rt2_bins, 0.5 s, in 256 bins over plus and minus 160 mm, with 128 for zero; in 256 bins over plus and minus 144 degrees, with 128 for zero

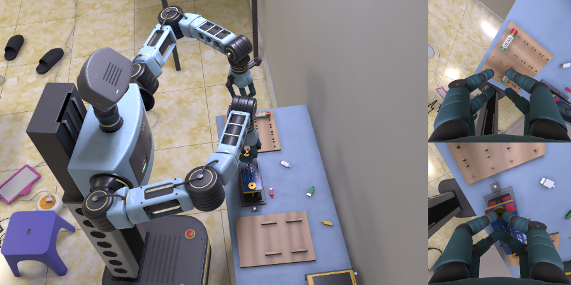R 414 101 109, -1 -8 -100, 99 -13 0, 6, tips 18 -11 131, 19 12 131, -19 4 130, -19 -5 130. L 385 324 151, 0 -1 -100, 70 -71 1, 17, tips 19 17 131, 19 -17 131, -19 -17 130, -19 17 131. Base. Camera 531 -813 1411, -14 59 -80, 99 11 -9

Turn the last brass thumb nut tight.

0 119 139 128 128 128 75 255 128 128 128 128 128 128 128 128 128 128 128 128 128 128 128 128 128 128 215 128 128 128 128 128 128 128 128 128 128 128 128 128 128 128
